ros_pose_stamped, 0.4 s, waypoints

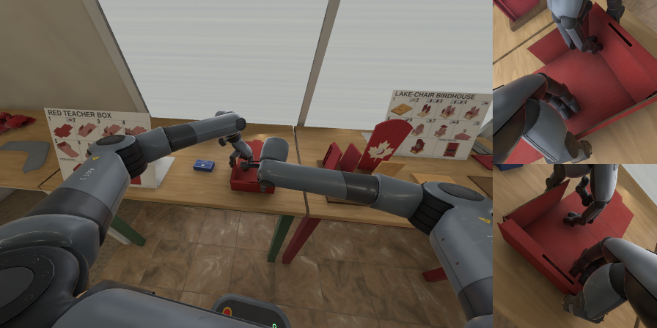R 520 30 42, -28 -8 -96, 93 21 -29, 24, tips 18 32 122, 26 73 124, 6 71 123, -13 41 62. L 621 151 26, -14 28 -95, -16 94 30, 44, tips 17 -17 123, 26 -77 124, 6 -77 124, -13 -40 67. Base. Head 11 46. Camera 126 16 565, 69 14 -72, 20 -98 0
right_pose: {position: {x: 0.5196, y: 0.0304, z: 0.0421}, orientation: {x: -0.617, y: -0.772, z: 0.120, w: 0.088}}
right_gripper: {position: 0.0241}
right_thumb: {thumb_x: 0.0176, thumb_y: 0.0318, thumb_z: 0.1224}
right_index: {index_x: 0.0259, index_y: 0.0733, index_z: 0.1244}
right_middle: {middle_x: 0.0056, middle_y: 0.0714, middle_z: 0.1235}
right_ring: {ring_x: -0.0133, ring_y: 0.0412, ring_z: 0.0621}
left_pose: {position: {x: 0.6208, y: 0.1512, z: 0.0263}, orientation: {x: 0.092, y: -0.983, z: -0.146, w: 0.058}}
left_gripper: {position: 0.0437}
left_thumb: {thumb_x: 0.0170, thumb_y: -0.0169, thumb_z: 0.1234}
left_index: {index_x: 0.0263, index_y: -0.0770, index_z: 0.1244}
left_middle: {middle_x: 0.0056, middle_y: -0.0771, middle_z: 0.1242}
left_ring: {ring_x: -0.0131, ring_y: -0.0399, ring_z: 0.0665}
base: {forward: 0.0000, left: 0.0000, turn_left: 0.000}
head: {pan: 0.200, tilt: 0.799}

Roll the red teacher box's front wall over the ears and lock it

right_pose: {position: {x: 0.5219, y: 0.0288, z: 0.0421}, orientation: {x: -0.617, y: -0.773, z: 0.121, w: 0.090}}
right_gripper: {position: 0.0062}
right_thumb: {thumb_x: 0.0177, thumb_y: 0.0426, thumb_z: 0.1194}
right_index: {index_x: 0.0248, index_y: 0.0632, index_z: 0.1224}
right_middle: {middle_x: 0.0056, middle_y: 0.0658, middle_z: 0.1226}
right_ring: {ring_x: -0.0133, ring_y: 0.0412, ring_z: 0.0607}
left_pose: {position: {x: 0.6207, y: 0.1511, z: 0.0151}, orientation: {x: 0.094, y: -0.983, z: -0.146, w: 0.067}}
left_gripper: {position: 0.0536}
left_thumb: {thumb_x: 0.0168, thumb_y: -0.0171, thumb_z: 0.1234}
left_index: {index_x: 0.0263, index_y: -0.0771, index_z: 0.1244}
left_middle: {middle_x: 0.0056, middle_y: -0.0984, middle_z: 0.1267}
left_ring: {ring_x: -0.0132, ring_y: -0.0400, ring_z: 0.0662}
base: {forward: 0.0001, left: 0.0000, turn_left: 0.000}
